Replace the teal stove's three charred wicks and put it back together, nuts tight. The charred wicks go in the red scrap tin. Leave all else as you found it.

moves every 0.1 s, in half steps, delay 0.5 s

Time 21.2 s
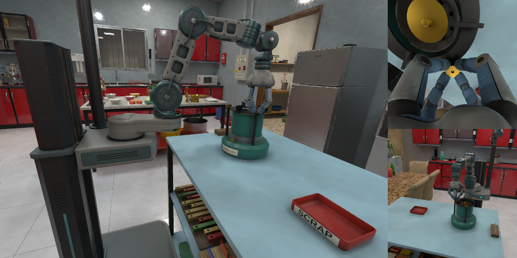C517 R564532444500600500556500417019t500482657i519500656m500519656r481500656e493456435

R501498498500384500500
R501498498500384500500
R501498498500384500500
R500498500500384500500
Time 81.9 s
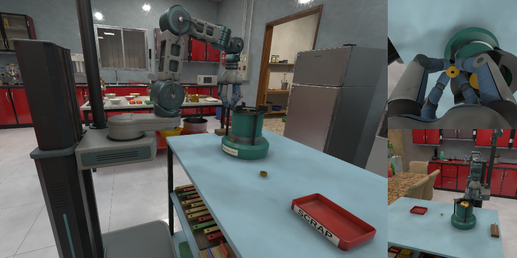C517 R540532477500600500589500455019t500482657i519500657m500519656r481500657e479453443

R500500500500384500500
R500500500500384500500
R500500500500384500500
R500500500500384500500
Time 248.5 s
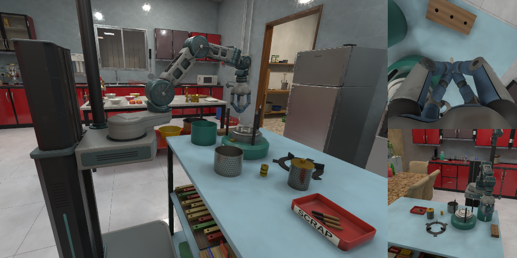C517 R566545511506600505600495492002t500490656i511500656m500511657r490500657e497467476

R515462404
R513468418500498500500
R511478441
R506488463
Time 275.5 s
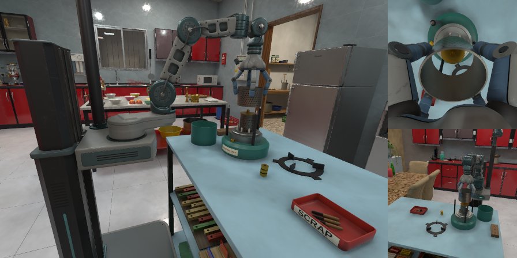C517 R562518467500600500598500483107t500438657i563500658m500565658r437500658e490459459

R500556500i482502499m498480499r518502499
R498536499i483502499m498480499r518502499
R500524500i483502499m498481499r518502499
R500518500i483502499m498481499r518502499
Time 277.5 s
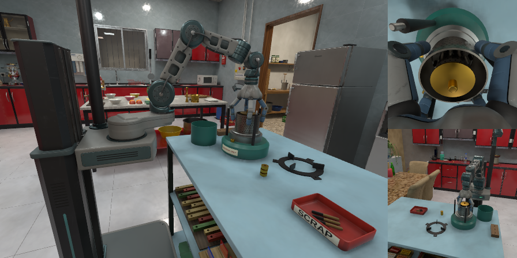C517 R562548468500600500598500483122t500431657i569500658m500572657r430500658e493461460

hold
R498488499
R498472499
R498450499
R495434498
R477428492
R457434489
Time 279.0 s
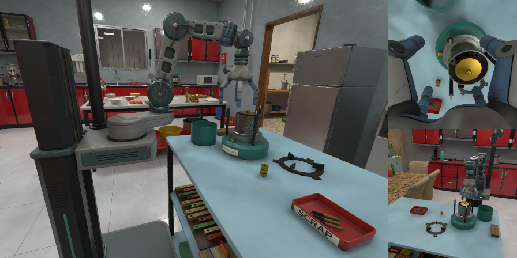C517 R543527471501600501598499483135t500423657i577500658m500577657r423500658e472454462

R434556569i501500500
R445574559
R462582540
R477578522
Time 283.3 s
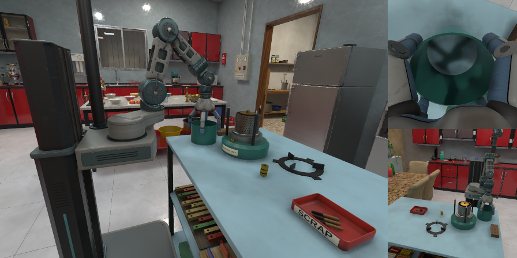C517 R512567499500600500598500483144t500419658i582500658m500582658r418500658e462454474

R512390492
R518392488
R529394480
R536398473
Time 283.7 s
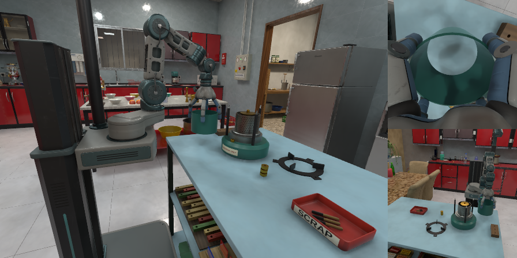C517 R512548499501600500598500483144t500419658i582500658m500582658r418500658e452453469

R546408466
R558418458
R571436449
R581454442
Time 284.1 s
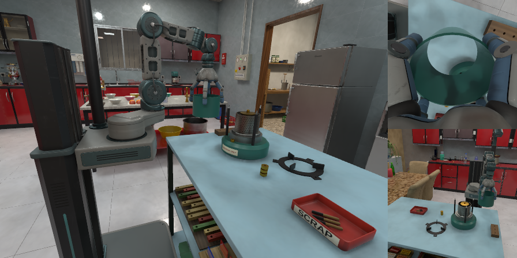C517 R515525497500600500598500483144t500419658i582500658m500582658r418500658e450453467

R588476441
R592496441
R592514442
R588526445
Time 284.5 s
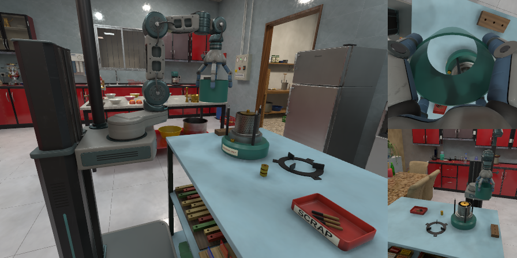C517 R526506489500600500598500483144t500419658i582500658m500582658r418500658e460453465

R578532454
R565532463
R544524476
R524514485
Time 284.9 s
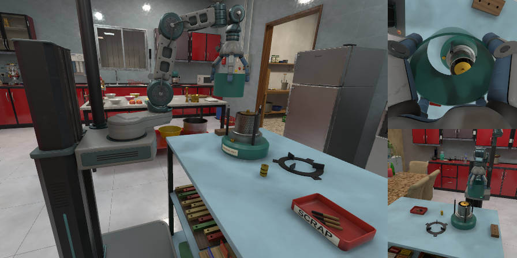C517 R544502478500600500598500483144t500419658i582500658m500582658r418500658e478455462

R510506492
R503500497
hold
hold
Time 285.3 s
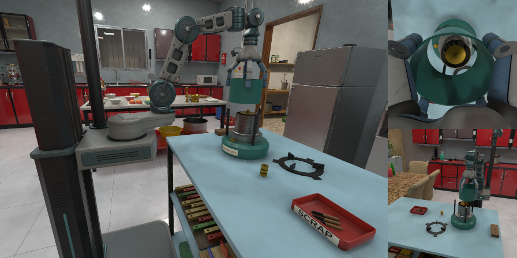C517 R560509469500600500598500483144t500419658i582500658m500582658r418500658e490459459

hold
R500510500i470499503m501470503r529499503
R500524500i470499503m501470503r529499503
R500548500i470499503m501470503r529499503
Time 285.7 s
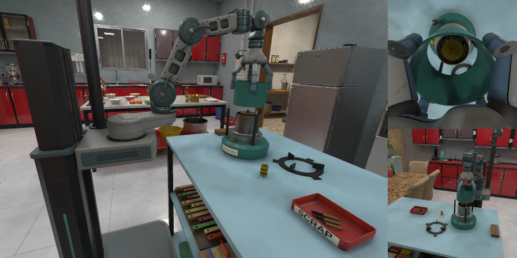C517 R562510467500600500598500483144t500419658i582500658m500582658r418500658e491459459

R500568500i470499503m501470503r529499503
R500590500i470499503m501470503r529499503
R500600500i470499503m501470503r529499503
R500592500i470499503m501470503r529499503
R500574500i470499503m502470503r529499503
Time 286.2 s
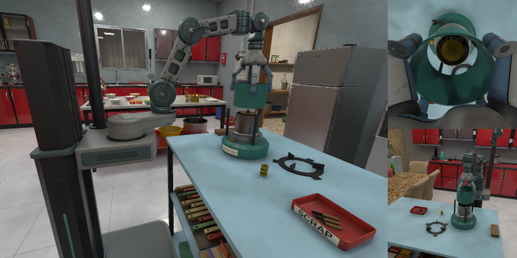C517 R562514467500600500598500482144t500419658i582500658m500582658r418500658e491459459

R498550499i470499503m502470503r529499503
R498532499i470499503m502470503r529499503
R500520500i470499503m502470503r529499503
R500516500i470499503m502470503r529499503
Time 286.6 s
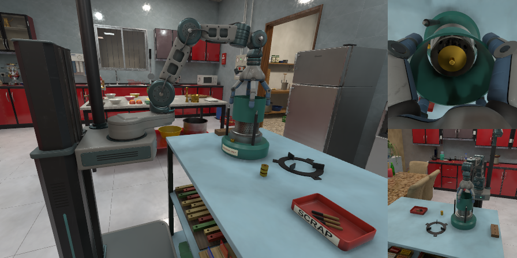C517 R562533467500600500598500483144t500419658i582500658m500582658r418500658e491460460

R500510500i470499503m502470503r529499503
Ri470499503m502470503r529499503
Ri470499503m502470503r529499503
Ri470499503m502470503r529499503
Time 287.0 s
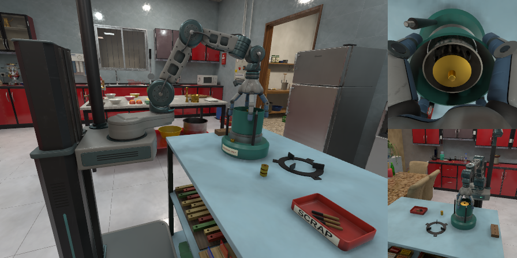C517 R562543467500600500598500483144t500419658i582500658m500582658r418500658e492460461

Ri470499503m502470503r529499503
Rt500510502i485500503m501485503r514500503
Rt500499500i499500500m500499500r499500500
Rt500498500i502500500m500502500r498500500
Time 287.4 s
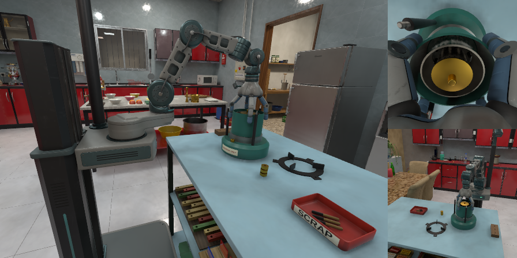C517 R562545467500600500598500483148t500417657i584500658m500583658r416500658e493461461

Rt500496500i504500500m500504500r497500500
Rt500492500i508500500m500508500r493500500
Rt500491500i508500500m500508500r491500500
Rt500494500i506500500m500506500
Rt500499500i501500500m500502500r498500500
hold
Rm500499500
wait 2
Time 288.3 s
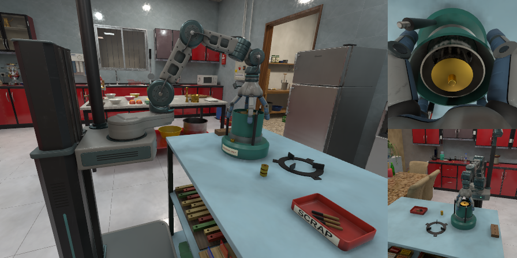C517 R562545467500600500598500483160t500407657i593500658m500592658r408500658e493461461

R500490500
R500474500e493500506
R500450500
R500428500
R502414496
R505412489t500506500i495500500m500494500r505500499
R518430475499492502500t500512500i489500500m500488500r511500499
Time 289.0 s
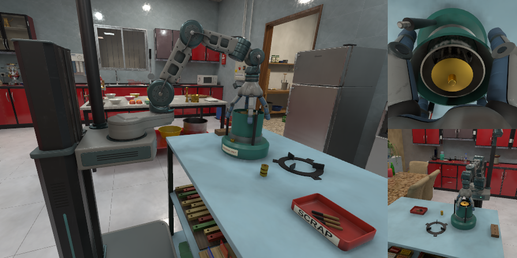C517 R562544467500600500598500483160t500407657i593500658m500592658r407500658e492460461

R531456455499486502500t500512500i489500500m500489500r511500500
R548484432500478500500t500511500i489500500m500489500r511500500
R558502414500474500500t500511500i490500500m500490500r511500500
R563520408500470500500t500511500i490500500m500490500r511500500
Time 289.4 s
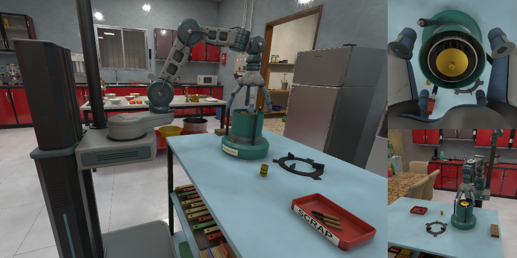C517 R562528467501600500598499483160t500408657i592500658m500592658r407500658e490459460

R564536410500468500500t500511500i490500500m500490500r511500500
R560552420500466500500t500511500i490500500m500490500r511500500
R555564426500466500500t500511500i490500500m500490500r511500500
R549578434499466497500t500511500i490500500m500490500r511500500
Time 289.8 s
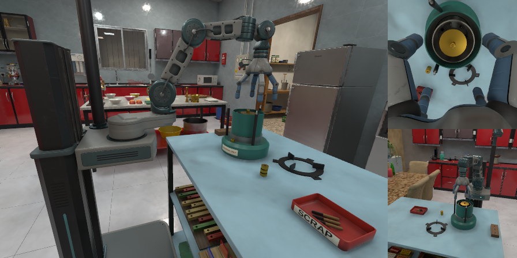C517 R570520457500600500600500494137t500423658i579500658m500578658r421500658e500462453

R544586441499468497500t500511500i490500500m500489500r511500500
R537594451499470497500t500512500i489500500m500489500r511500500
R537600457501472498500t500512500i489500500m500489500r512500500
R532604462500472500500t500512499i488500499m500488499r512500499
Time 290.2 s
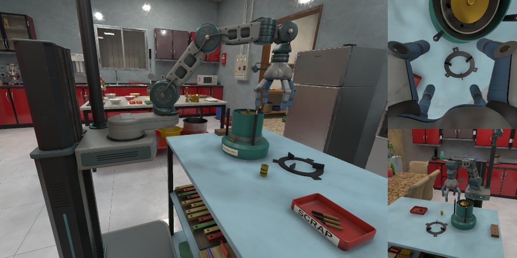C517 R583529439499600500598501518110t500437658i567500658m500567658r434500658e513470442

R532602464498474499500t500506499i487500499m500487499r513500499
R524594471499478497500t500505500i487500500m500488500r507500500
R517580481501486498500i495500500m500495500r505500500
R509558491501492498500i495500500m500496500r504500500
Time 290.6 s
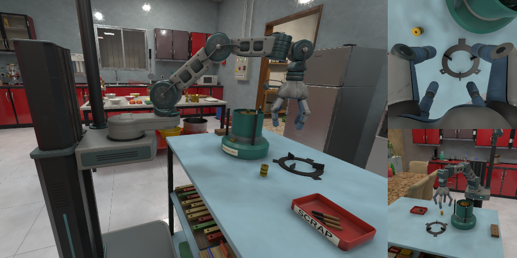C517 R592547427500600500592500540084t500451658i555500658m500554658r447500658e522479435

R503536497t500504499i493500498m500493498r508500498
R500516500t500501500i497500500m500498500r502500500
hold
hold
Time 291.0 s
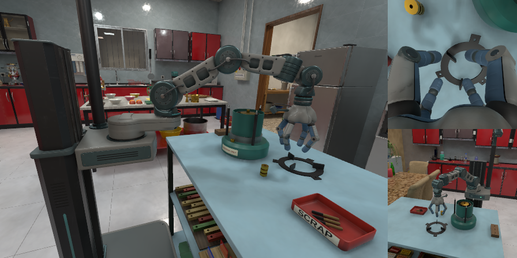C517 R598567421500600500583500555060t500461657i541500658m500540658r459500657e528489430

Ri501500500
hold
R500506500
R502518501
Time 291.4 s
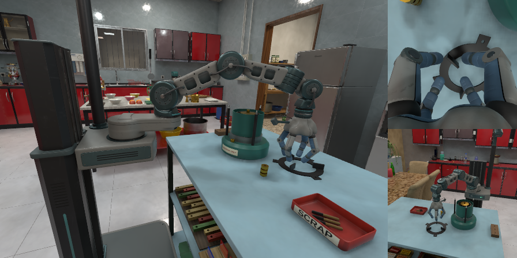C517 R598574420500600500582500557053t500463657i536500657m500536657r464500657e529491430

R502532501
R502544501
R500546500
R500536500
R500520500
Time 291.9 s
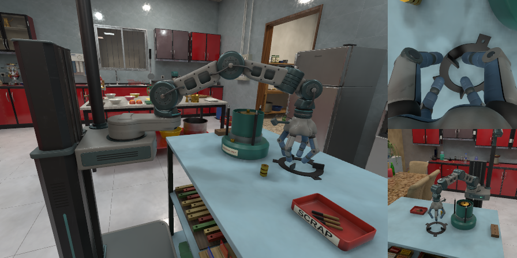C517 R598575420500600500582500557055t500463658i537500657m500537658r463500657e530491430

hold
hold
R500500500t500505500i495500500m500495500r505500500
hold
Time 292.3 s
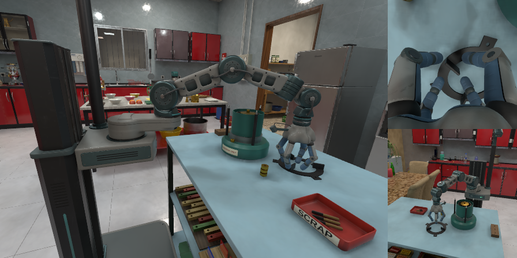C517 R599584420500600500582500557055t500463658i537500657m500537658r463500657e531495430

Rt500505500m500495500
Rt500505500i495500500m500495500r505500500
Rt500505500i495500500m500495500r505500500
Rt500505500m500495500r505500500
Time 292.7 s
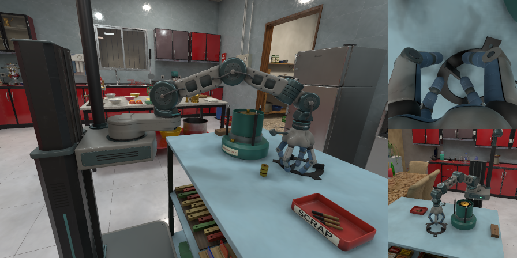C517 R599585420500600500582500557053t500464658i537500657m500536658r463500657e531496430

Rt500505500i495500500m500495500r505500500
Rt500501500i495500500m500499500r505500500
Rm500500499r505500500
Rt500500499i495500500m500500499r505500500
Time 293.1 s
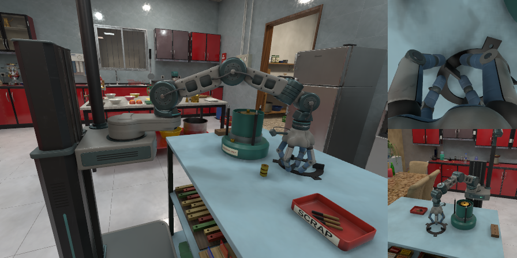C517 R599585420500600500582500557040t500471658i530500657m500530658r470500657e531496430

Ri495500500r505500500
Rr505500500
Ri495500500r505500500
Ri495500500r505500500
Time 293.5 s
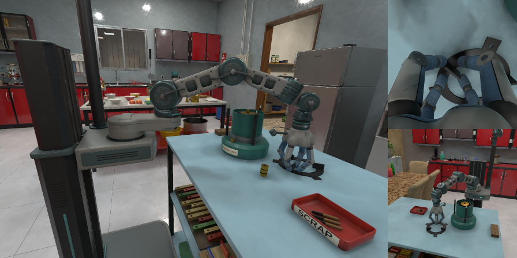C517 R599585420500600500582500557038t500472658i525500657m500529658r475500657e531496430

Ri495500500r505500500
Ri495500500r505500500
Ri495500500r505500500
Ri495500500r505500500
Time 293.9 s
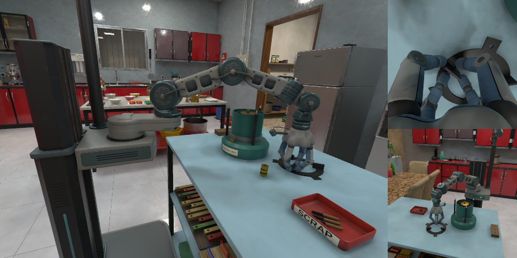C517 R599585420500600500582500557038t500472658i520500657m500529658r481500657e531496430

Ri495500500r505500500
Ri495500500r505500500
Rt500507497i490500494m500489496r510500494
Rt500521489i470500478m500468483r530500478
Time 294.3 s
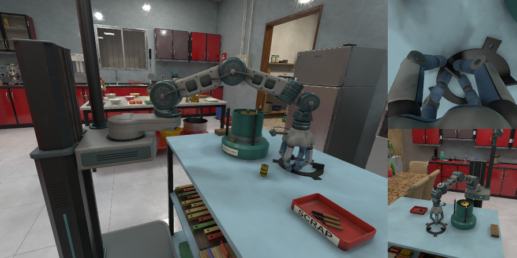C517 R599585420500600500582500557038t500472658i514500657m500529658r487500657e531496430

Rt500533480i456500458m500453466r544500458
Rt500535477i454500452m500450460r546500451
Rt500534478i454500453m500451461r546500452
hold
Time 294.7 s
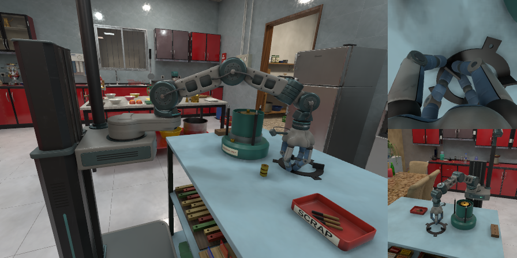C517 R599585420500600500582500557037t500473657i511500658m500529657r490500658e531496430

Rr545500453
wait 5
R498496499
hold
hold
hold
hold
R500488500
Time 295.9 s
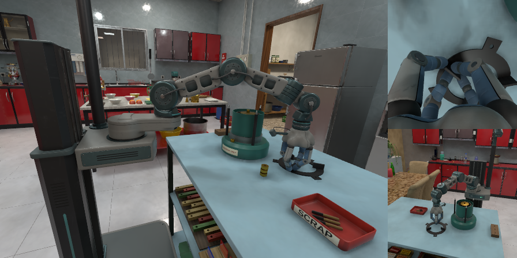C517 R599585420500600500582499557032t500475656i509500657m500527656r492500657e531496430

R500474500
R499448502
R500424504t500533480
R497402512t500532480m500450460r546500452
R495390520
R493388530
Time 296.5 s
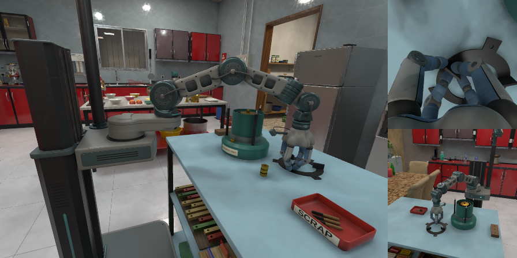C517 R599584420500600500582500557032t500475655i509500657m500527657r492500657e531495430

R492390538e482472525
R492392542e483476523
R489394543
R486394542
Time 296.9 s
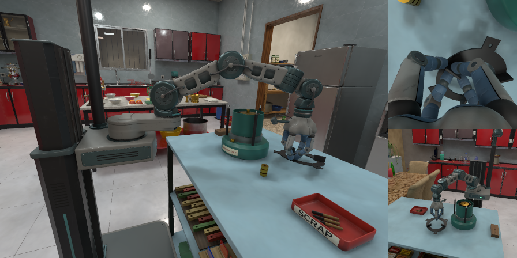C517 R598568421500600500582500557032t500476655i509500657m500527657r492500657e528487432

R481396542
R470402548t500531481m500449458
R456410550
R438424555
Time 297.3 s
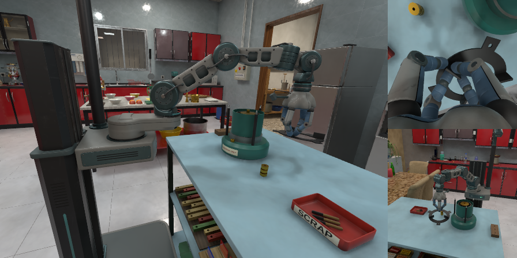C517 R596546430500600500582500557032t500476655i509500657m500527657r492500657e524481436

R423444555
R407466550500500500500
R399484545e391438543
R396504541
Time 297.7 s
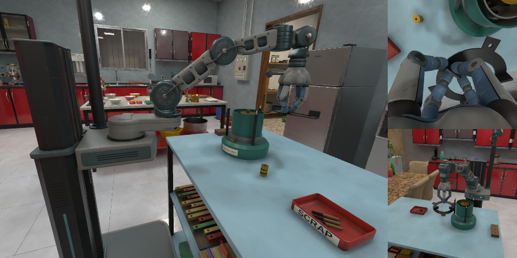C517 R591525438500600500582500557032t500476655i509500657m500527657r492500657e520475440

R397514539
R407518531
R421516524
R446512517t500531482i454501452r546501452
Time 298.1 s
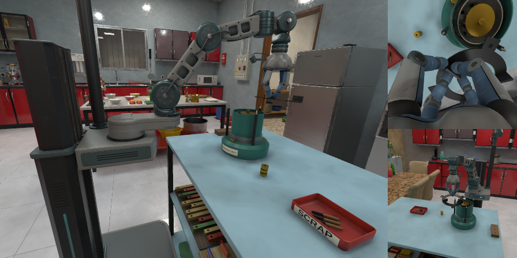C517 R574516449500600500582500557032t500476655i509500657m500527657r492500657e500461448

R469510510
R488504503
hold
R500496500
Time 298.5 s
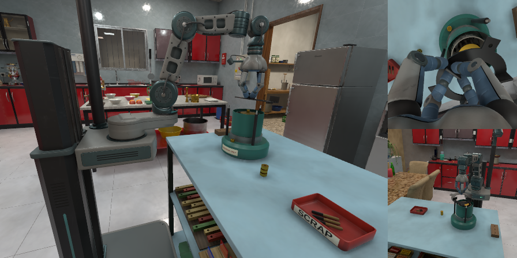C517 R554519456500600500582500557032t500476655i509500657m500527657r492500657e480454453

hold
hold
Rt500530482i454501452r546501451
R500498500502500496500
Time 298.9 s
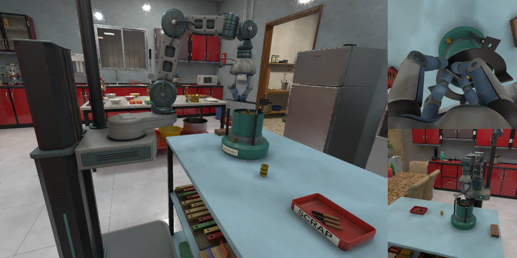C517 R548521458500600500582501557032t500476655i509500657m500527657r492500657e476454454

R503504499
R504508500t500530483i454501452r546501452
R504512500i454501452m500449457r546501451
R502514501i454501452r546501451
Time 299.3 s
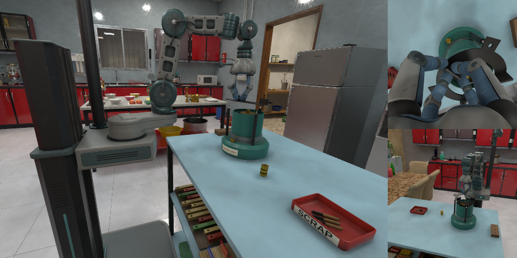C517 R548521458499600500582501557032t500476655i509500657m500527657r492500657e476454454

R498516499i454501452r546501451
R498516499i454501452r546501451
R500516500i454501452r546501451
R500516500i454502452r546502451
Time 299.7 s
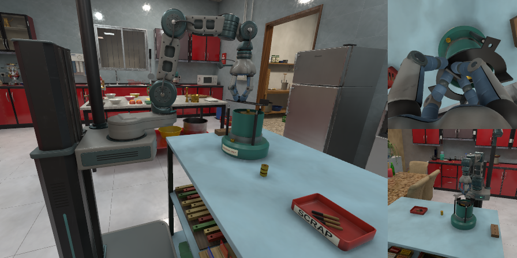C517 R549523458500600500582500557033t500476655i509500657m500527657r492500657e477454454

R500516500i454502452r546502451
R498516499i454502452r546502451
R501516498i454502452r546502451
R501514498i454502452m500450458r546502451
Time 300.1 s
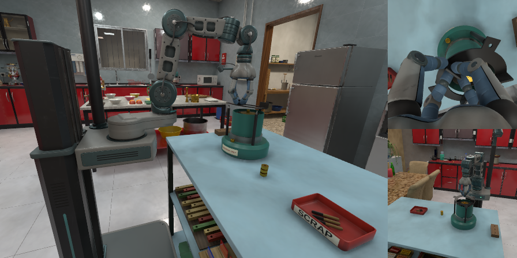C517 R549527458500600500582500557033t500476655i509500657m500527657r492500657e477454454

R500510500i454502451r546502451
Ri454502451r546502451
Ri454502452r546502451
Ri454502452r546502451
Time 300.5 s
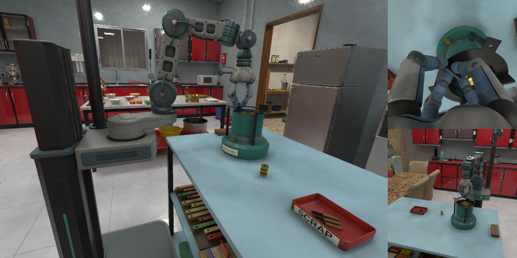C517 R549530458501600500582499557032t500475655i509500657m500527657r492500657e477454454

Ri454502452r546502451
R500498500501500498500i454502452r546502451
Ri454502452r546502451
Ri454502452r546502451
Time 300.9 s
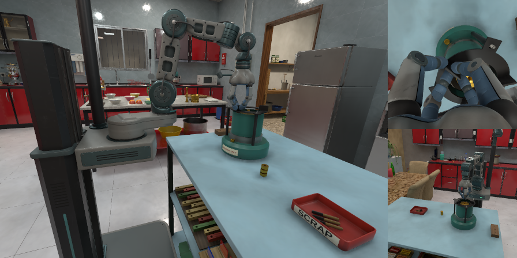C517 R549532458502600501582498557032t500475656i509500656m500527656r492500657e477454454

Ri454502452r546502451
R500498500501500498500i454502452r546502451
Ri454502452r546502451
Ri454502452r546502451
Ri454502452r546502451
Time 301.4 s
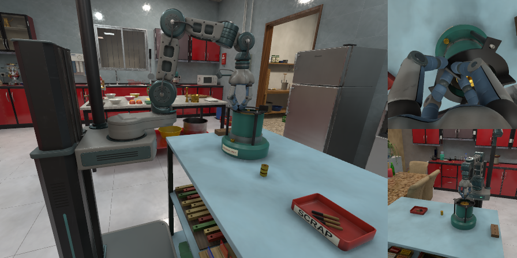C517 R549532458503600502582496557032t500475656i509500656m500527656r492500657e476454454

Ri454502452r546502451
R500500500499500502500t500516492i472501479m500470483r528501479
Rt500499500i501500500m500499500r501500500
Rt500498500i502500500m500502500r498500500
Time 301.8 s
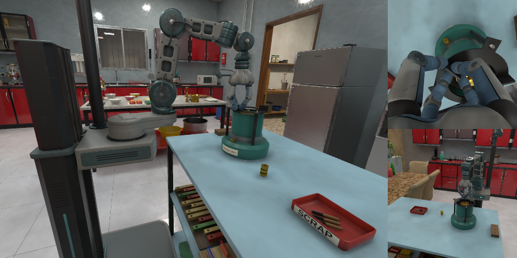C517 R549532458504600502582495557032t500475656i509500656m500527656r492500657e475453454

Rt500496500i504500500m500504500r496500500
Rt500490500i516500499m500510500r484500499
Rt500483501i528500499m500515500r470500499
Rt500489501i522500500m500510500r476500500
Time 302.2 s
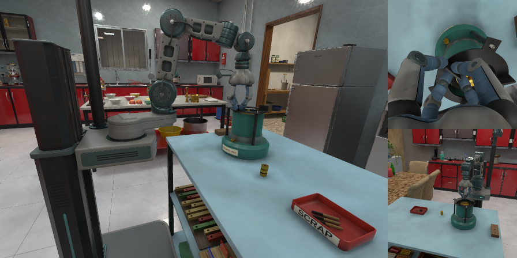C517 R549532458503600502582496557034t500474656i510500657m500528657r491500657e475454454

Rt500499501m500501500r486500500
Rm500496500
hold
hold
